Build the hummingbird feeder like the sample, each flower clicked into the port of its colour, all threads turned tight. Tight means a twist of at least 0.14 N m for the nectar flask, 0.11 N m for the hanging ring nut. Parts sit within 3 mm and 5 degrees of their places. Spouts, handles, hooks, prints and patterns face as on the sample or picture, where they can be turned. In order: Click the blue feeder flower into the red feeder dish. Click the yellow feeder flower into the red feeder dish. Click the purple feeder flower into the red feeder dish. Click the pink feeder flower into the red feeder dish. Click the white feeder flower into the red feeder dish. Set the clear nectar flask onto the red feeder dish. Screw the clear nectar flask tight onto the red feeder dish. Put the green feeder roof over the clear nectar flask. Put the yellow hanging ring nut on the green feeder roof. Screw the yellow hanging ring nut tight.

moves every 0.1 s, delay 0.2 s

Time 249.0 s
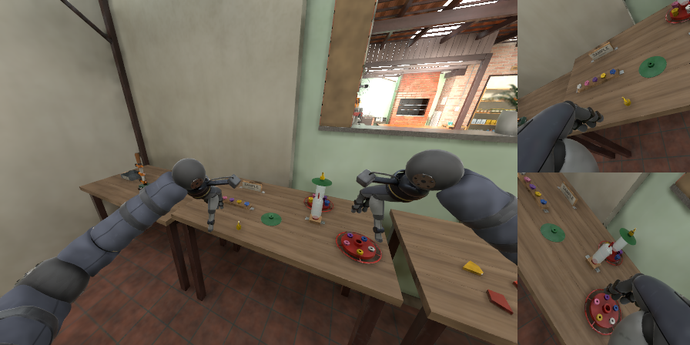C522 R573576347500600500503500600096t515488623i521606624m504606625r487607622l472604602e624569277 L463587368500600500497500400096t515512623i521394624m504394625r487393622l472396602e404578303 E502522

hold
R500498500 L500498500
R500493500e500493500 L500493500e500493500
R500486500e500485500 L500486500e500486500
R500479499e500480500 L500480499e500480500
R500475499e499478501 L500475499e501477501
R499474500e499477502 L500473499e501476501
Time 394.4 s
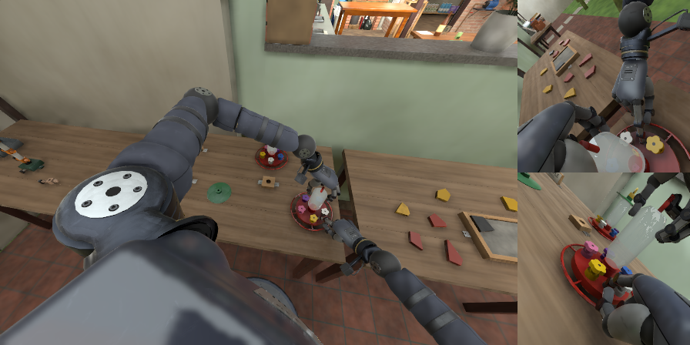C552 R571673311488595528466469589000t533578594i529610621m505540564r490538558l478537554e608604207 L556638334500600500404499529055t515488625i524419626m506418626r490460566l479461559e460562354 E541552

L502501502500463500500
Ri499482504 L502501502500457500500
L502500501500452500500
L502500501501449500500e528525491
L502501501501449500500
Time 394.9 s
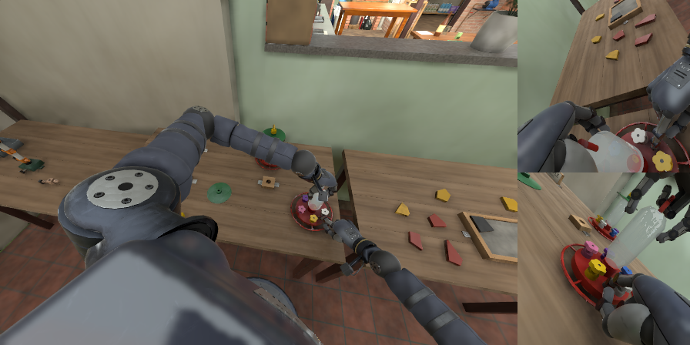C552 R571673311488595528466469589000t533578594i529610621m505540564r490538558l478537554e608604207 L556639334500600499410499456055t515488625i524418626m506417626r490460566l479461559e460578350 E541552

L502501501500449500500e542521486
L501501501500454501500t500495500i500505500m500506500
L501501500501464501500
L500502500500477501500t500495500i500505500m500506500
Ri498483505 L500502500500490501500t500496500i500500499m500501500
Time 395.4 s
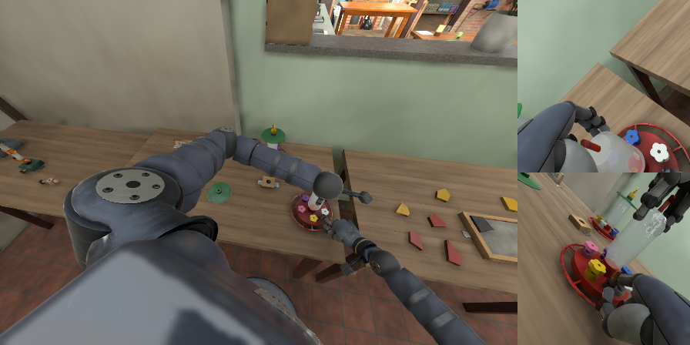C552 R571673312488595528466469589000t533578594i529610621m505540564r490538558l478537554e608604207 L556638334501600500478500403050t515486625i524421626m506421626r490460566l479461559e478588343 E541552

L500501501500503501500i500502500m500503499
L500501501500515501500t501490498i499505499m500506498r500500498l500500498
L501501501500528501500t501484497i499509499m500509497r500500497e478486513
L501501501499541501500t500483497i499509499m500509498l501500497
L500501501499548500500t500483497i499510499m500510498r500500497
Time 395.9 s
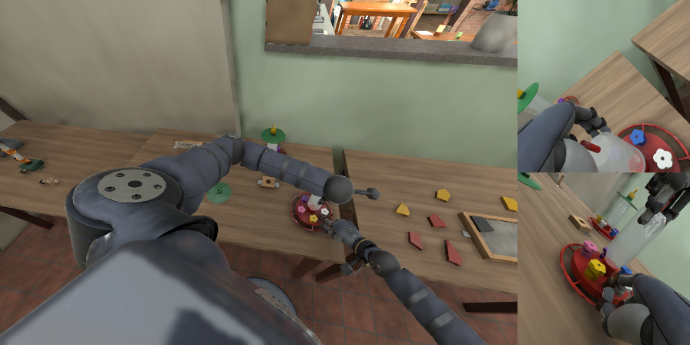C552 R571673311488595528466469589000t533578594i529610621m505540564r490538558l478537554e608604207 L556638334500600500477501403046t516483624i524423625m506422625r490460565l479461558e475587345 E541552

L500501501500550499500r500500497l501499497e461477513
L500501501500550500500r500500497
L500501501499549500500r500500497l500500498
L500502501499545500500r499500497l500500498e487472508
L500501501499538500500
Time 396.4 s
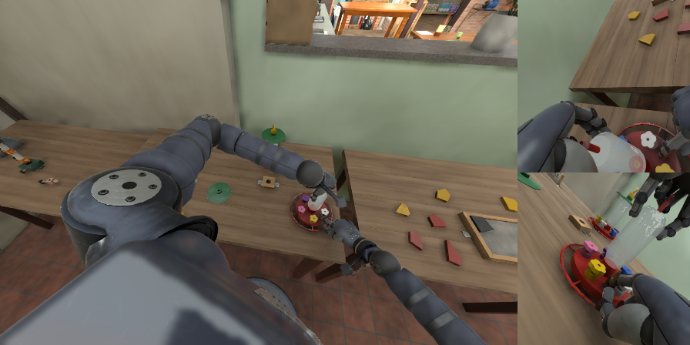C552 R571673311488595528466469589000t533578594i529610621m505540564r490538558l478537554e609604207 L556639334499600501410500457045t515483624i524423625m506423625r491460561l480460554e458575351 E541552

L500501501499533500500e504474506
L501501501499531500500r500499498l500499499
Ri497482505 L501501502500531500500
L501501502500531500500
L501501502500531500500r500498499l500499499e508517497
